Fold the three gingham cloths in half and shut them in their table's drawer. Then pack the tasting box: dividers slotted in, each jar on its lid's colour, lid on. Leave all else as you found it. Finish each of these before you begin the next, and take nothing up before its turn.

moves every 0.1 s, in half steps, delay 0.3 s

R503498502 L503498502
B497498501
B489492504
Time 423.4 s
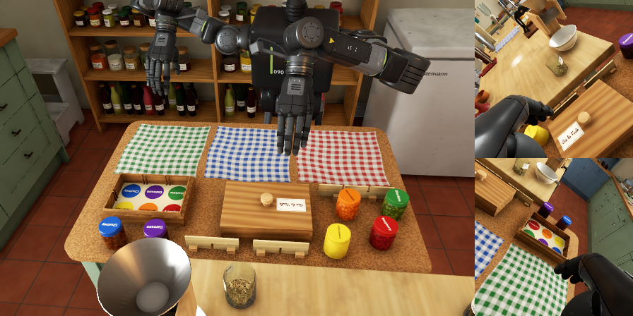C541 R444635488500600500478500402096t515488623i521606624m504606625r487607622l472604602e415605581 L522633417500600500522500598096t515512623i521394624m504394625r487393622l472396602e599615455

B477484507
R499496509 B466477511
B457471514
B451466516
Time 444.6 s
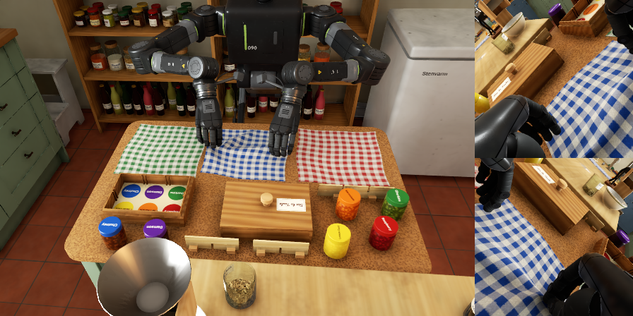C541 R476676465500600499513499401000t513551620i521554625m504557624r487552622l472553609e414640542 L522676456499600497539503592033t515477625i521429626m504429625r488429622l473427609e601643517

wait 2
L500500500
L500502500
L501502503
L501502503
L501504503
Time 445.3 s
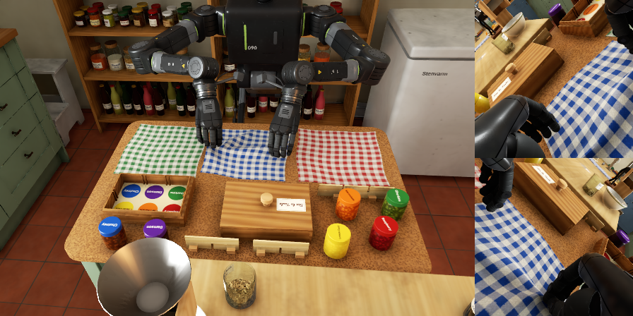C541 R476676465500600499513499401000t513551620i521554625m504557624r487552622l472553609e414640542 L522676456499600497539503592042t515481625i521424626m504425625r488424622l473422609e601643517

L501504503
L501504503
L501504503
L501506503
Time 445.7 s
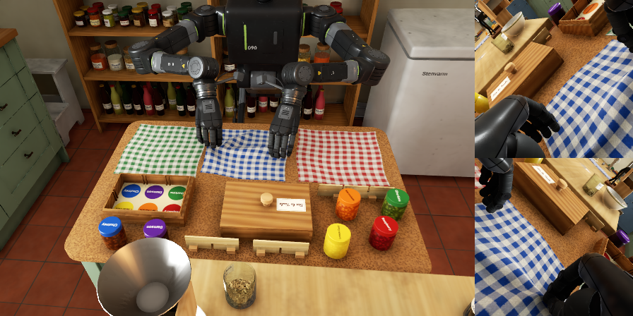C541 R476676465500600499513499401000t513551620i521554625m504557624r487552622l472553609e414640542 L522677456499600497539504592042t515481625i521424626m504425625r488424622l473422609e601644517

L501506503
hold
L502500501
hold
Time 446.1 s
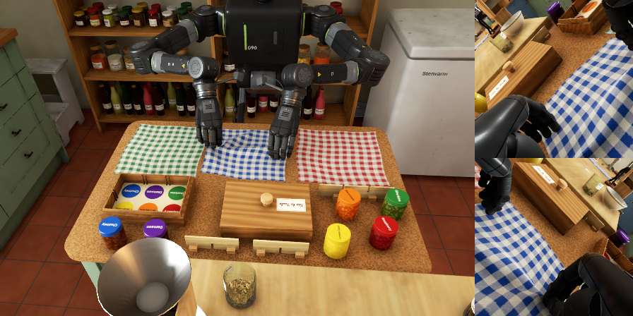C541 R476676465500600499513499401000t513551620i521554625m504557624r487552622l472553609e414640542 L522678456499600497539503592042t515481625i521424626m504425625r488424622l473422609e602644517

hold
L499498502
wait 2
L501500503
L501504503
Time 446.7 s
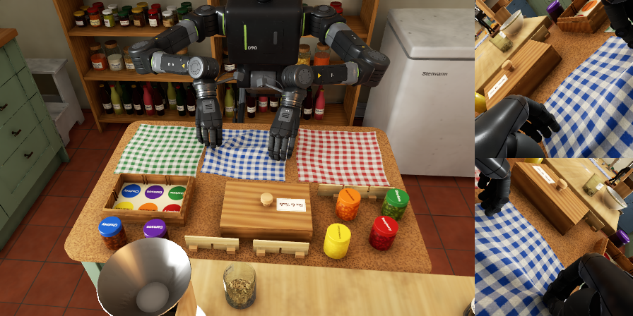C541 R476676465500600499513499401000t513551620i521554625m504557624r487552622l472553609e414640542 L522679456499600497539503592042t515481625i521424626m504425625r488424622l473422609e602645517

L501506503
L502506501
L502504501
L501504503
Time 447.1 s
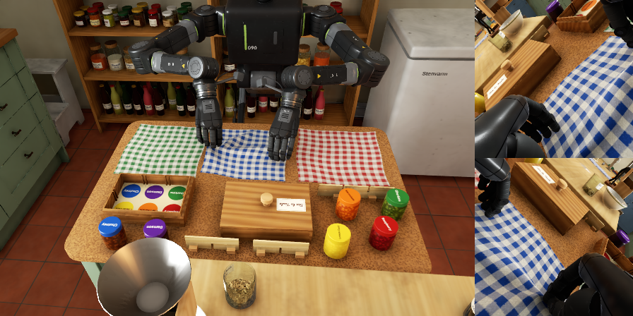C541 R476676465500600499513499401000t513551620i521554625m504557624r487552622l472553609e414640542 L522679456499600497539503592042t515481625i521424626m504425625r488424622l473422609e602645517

L501504503
L501504503
L499504502
L499506502
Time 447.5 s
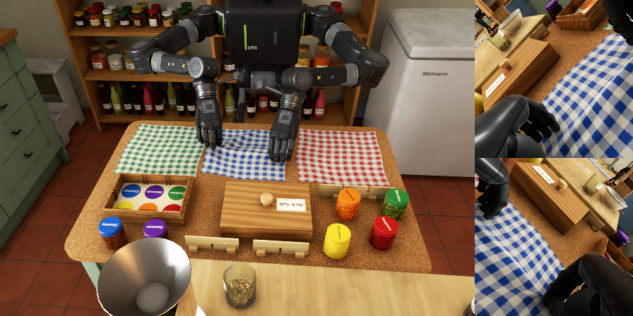C541 R476676465500600499513499401000t513551620i521554625m504557624r487552622l472553609e414640542 L522681456499600497539503592042t515481625i521424626m504425625r488424622l473422609e602646517

L501508503
L502498501
Lt501500500
Lt501501500
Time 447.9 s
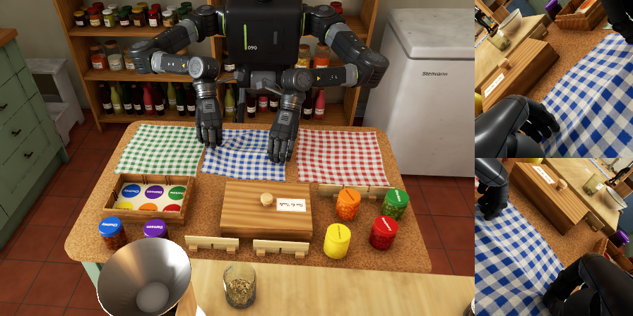C541 R476676465500600499513499401000t513551620i521554625m504557624r487552622l472553609e414640542 L522681456499600497539504592042t514482624i521424626m504425625r488424622l473422609e601646517

hold
Lt501500500
hold
L501498503
hold
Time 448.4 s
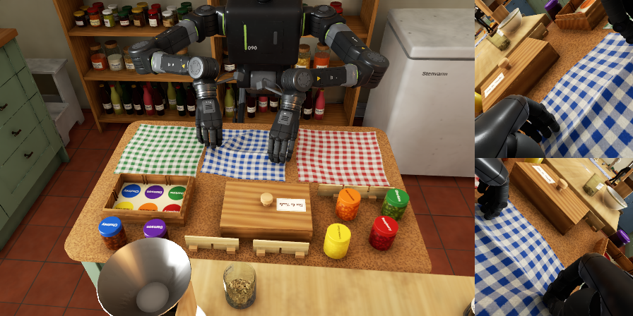C541 R476676465500600499513499401000t513551620i521554625m504557624r487552622l472553609e414640542 L522681456499600497539503592042t515482624i521424626m504425625r488424622l473422609e601646517

hold
L501502503t501500500
L501504503
L501506503
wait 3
L500508500
Lt501499500i500502500m500501500r500504500l500504500
L501506503t501494499i500504499m500502499r500506500l500506500
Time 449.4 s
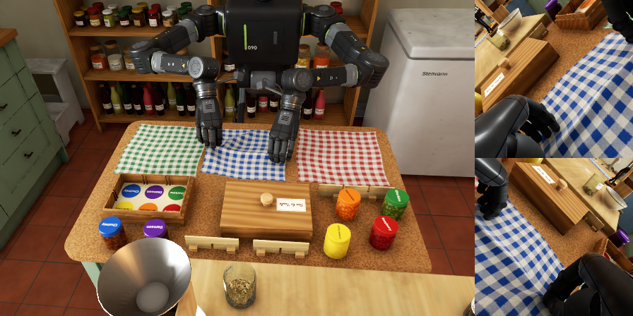C541 R476676465500600499513499401000t513551620i521554625m504557624r487552622l472553609e414640542 L522681456499600497539503592042t515482624i521424626m504425625r488424622l473422609e602646517

Lt501500500i500501500m500501500r500502500l500502500
Lt501493500i500503500m500502500r500503500l500503500
L500506500t501500500i500500501m500501500r500498500l500497500
Lt501496500i500503500r500502500l500502500
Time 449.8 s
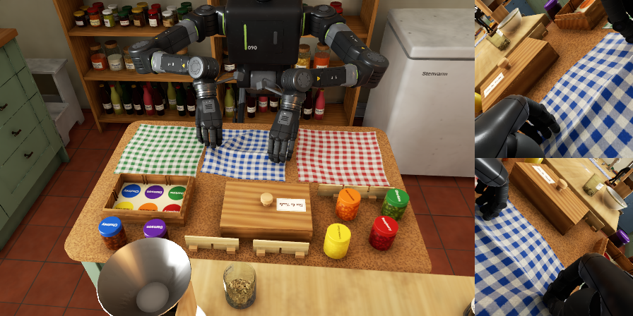C541 R476676465500600499513499401000t513551620i521554625m504557624r487552622l472553609e414640542 L522681456499600497539503592039t514481624i521427625m504426625r488429622l473427609e601646517

Lt501488498i500506498m500503499r500504500l500504500
Lt502485498i500507498m500503499
Lt502484498i500506499m500503500
Lt502488498m500502500r500502500l500502500
Lt501490498i500502500m500503500r500502500l500502500
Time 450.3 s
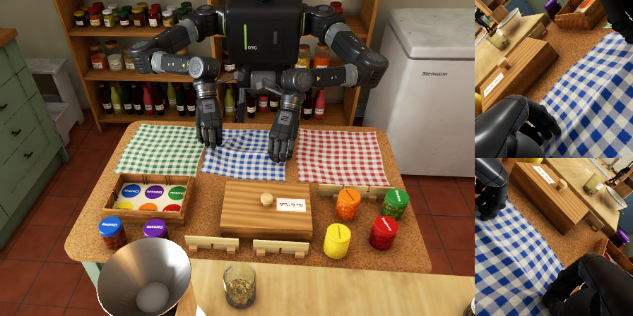C541 R476676465500600499513499401000t513551620i521554625m504557624r487552622l472553609e414640542 L522681456499600497539503592037t514481624i521430625m504428625r488430622l473428609e601646517

Lt501494499r500503500l500503500
Lt501497500
Lt501499501i500500501r500502500l500502500
L502506501t501497500r500502500l500502500
Li500501500m500501501r500502500
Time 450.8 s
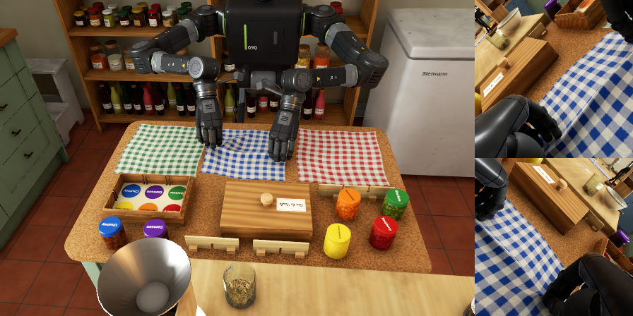C541 R476676465500600499513499401000t513551620i521554625m504557624r487552622l472553609e414640542 L522682456499600497539503592022t515471623i521436624m504432624r488435622l472433609e601647517

Lt501495499i500502499m500502500r500502500l500502500
Lt501497499m500502500
Lt501493499i500503500m500502500r500501500
Lt501491498i500504500m500502500l500501500
Lt502485496i500506498m500503499
Lt502484496i500507498m500504499r500502500l500502500
Lt501489497
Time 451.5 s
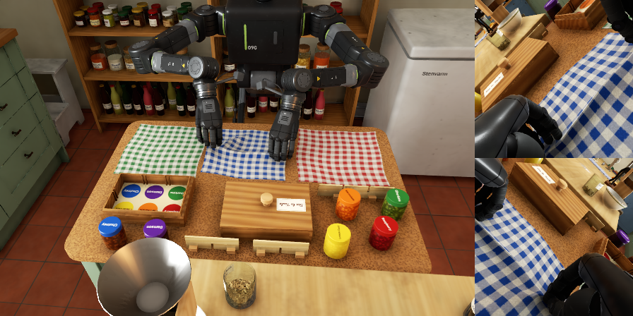C541 R476676465500600499513499401000t513551620i521554625m504557624r487552622l472553609e414640542 L522681456499600497539503592019t515471623i521438624m504435625r488439622l472437609e601647517

Lt500495499m500502500r500502500l500502500
L502504504t500498500i499503500r500502500l500502500
L502506504t500501501i499502501m500501501r500502500l500502500
Lt499503501i500500501r500502500l500502500
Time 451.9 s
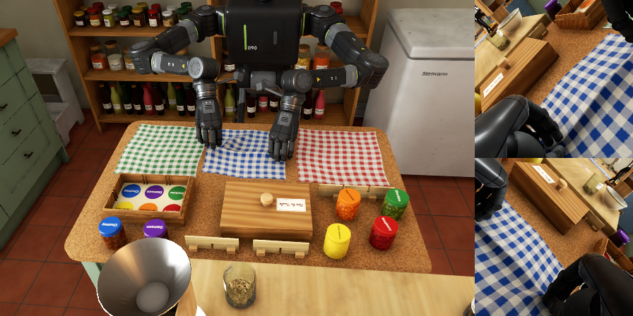C541 R476676465500600499513499401000t513551620i521554625m504557624r487552622l472553609e414640542 L522682456499600496539504592004t516460621i521442623m504438624r488440622l472439609e601647517

L503508502t500504502r500502500l500502500
Lt500503501
Lt499504501i500498500r500498500l500498500
Lt499506502i500497501m500500501r500496500l500495500
Li500496501r500495500l500495500
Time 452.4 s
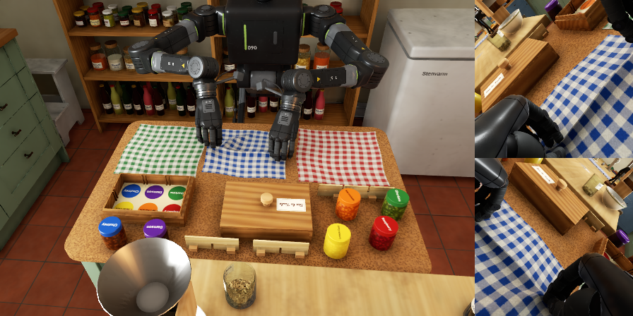C541 R476676465500600499513499401000t513551620i521554625m504557624r487552622l472553609e414640542 L522682456498600496539504592005t516461622i521443624m504439624r488443622l472442609e602647517

Lt499504502i500498501m500499501r500500499l501500500
L502508504t500498500i500502500m500501500r500504500l500505500
Lt500493498i500505499m500502499r500505500
Lt501489496i500507498m500504499
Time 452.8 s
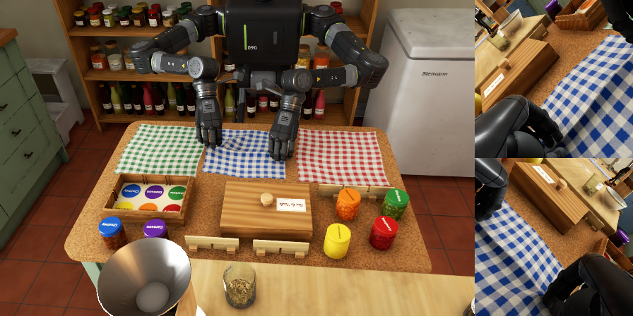C541 R476676465500600499513499401000t513551620i521554625m504557624r487552622l472553609e414640542 L522682456498600496539504592006t516462623i521441625m504440625r488439622l472437609e602647517

Lt501486494i499510496m500505498r500502500
Lt501488495i499509497l500501500
Lt502484493i499512496m500504499
Lt502482492i500513496m500504499
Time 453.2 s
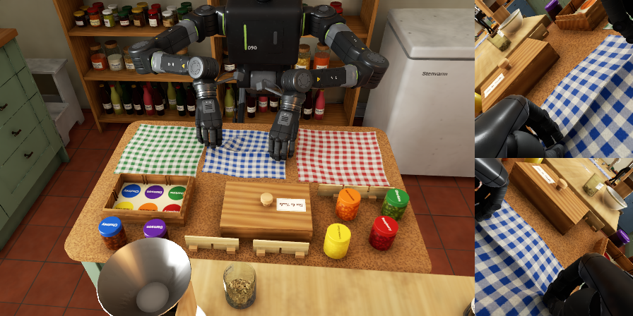C541 R476676465500600499513499401000t513551620i521554625m504557624r487552622l472553609e414640542 L522682456498600496539504592000t516457622i521442625m504442624r488444622l472442609e601647517

Lt503480490i500515494m500505498r500501500
Lt503480490m500505498r500502500l500502500
Lt502479490i498516494m500506498
hold
Lr500501500
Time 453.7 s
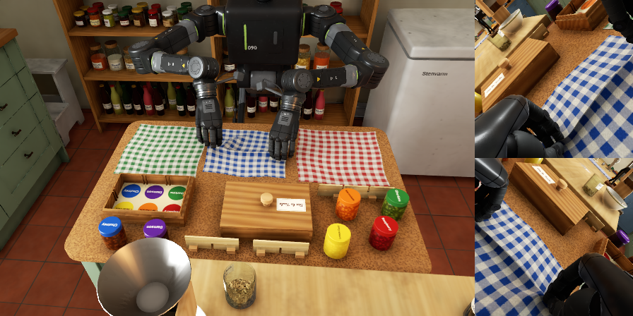C541 R476676465500600499513499401000t513551620i521554625m504557624r487552622l472553609e414640542 L522682456498600496539504592000t516455621i522443625m504444624r488445622l472443609e602647517

Lt503479489r500501500l501501500
Li500517494m501506498
Lt503478489r500501500
hold
Li499518493m501506497r500501500l500501500
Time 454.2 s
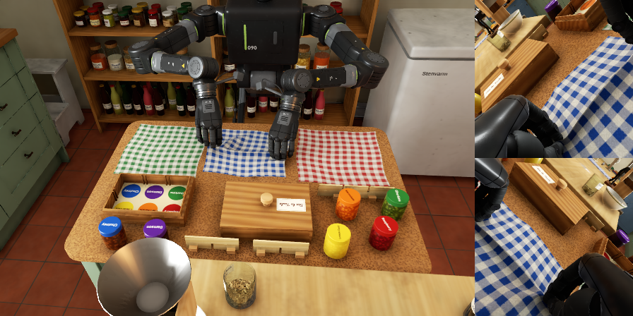C541 R476676465500600499513499401000t513551620i521554625m504557624r487552622l472553609e414640542 L521682456498600496539504592000t516455622i520442625m503445624r488447622l472445609e601647517

Lt503477489m500507497r500501500
Lr500501500l500501500
Lt502478488i496519492r500501500l500501500
Lt502478488m501507497r500501500l500501500
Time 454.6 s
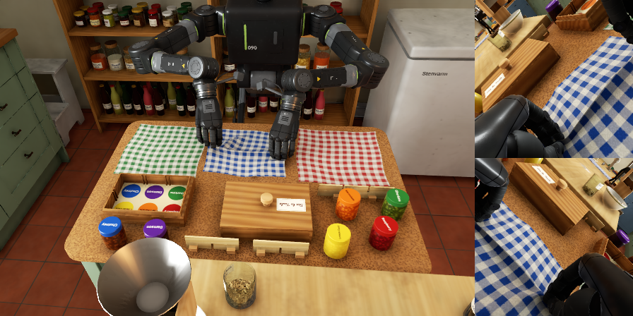C541 R476676465500600499513499401000t513551620i521554625m504557624r487552622l472553609e414640542 L522681456498600496539505592000t516454622i522442626m504445625r488448622l473446609e602647517

Lm501507497
hold
L506510501
hold
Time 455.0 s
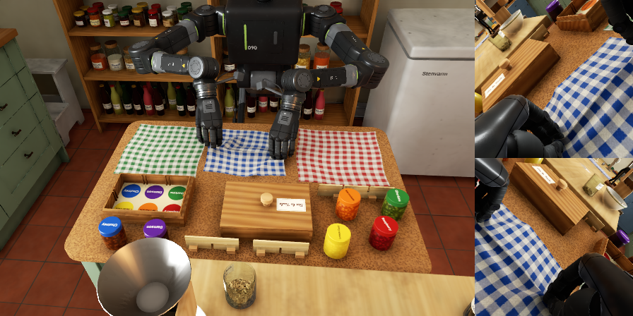C541 R476676465500600499513499401000t513551620i521554625m504557624r487552622l472553609e414640542 L521681456498600496539505592000t516453622i521442626m503446624r488450622l473448609e602647517

L506504501
R502496501 L506496501504498498500
R502492501498500499500 L506484501505498496500
R502488501 L503472502505498496500
R499484502 L501460503
R499482502 L501460503503498499500
